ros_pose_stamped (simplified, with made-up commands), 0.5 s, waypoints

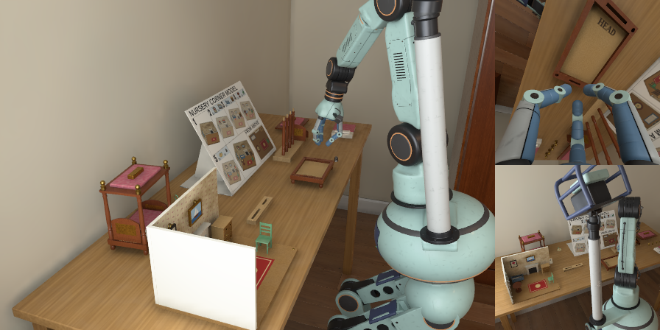R 265 -203 110, 17 1 -98, 98 0 17, 22, tips 0 -19 147, 16 10 146, -17 10 147. Base. Camera -43 1257 666, 34 -85 -40, -93 -37 -2
pose: {position: {x: 0.2655, y: -0.2035, z: 0.1100}, orientation: {x: 0.705, y: 0.703, z: 0.067, w: 0.057}}
gripper: {position: 0.0223}
thumb: {thumb_x: 0.0000, thumb_y: -0.0194, thumb_z: 0.1469}
index: {index_x: 0.0163, index_y: 0.0096, index_z: 0.1465}
middle: {middle_x: -0.0166, middle_y: 0.0096, middle_z: 0.1467}
base: {forward: 0.0000, left: 0.0000, turn_left: 0.000}

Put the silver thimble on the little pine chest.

pose: {position: {x: 0.2225, y: -0.2918, z: 0.0485}, orientation: {x: 0.706, y: 0.703, z: 0.062, w: 0.060}}
gripper: {position: 0.0224}
index: {index_x: 0.0163, index_y: 0.0098, index_z: 0.1464}
middle: {middle_x: -0.0166, middle_y: 0.0097, middle_z: 0.1467}
base: {forward: -0.0001, left: -0.0001, turn_left: 0.000}
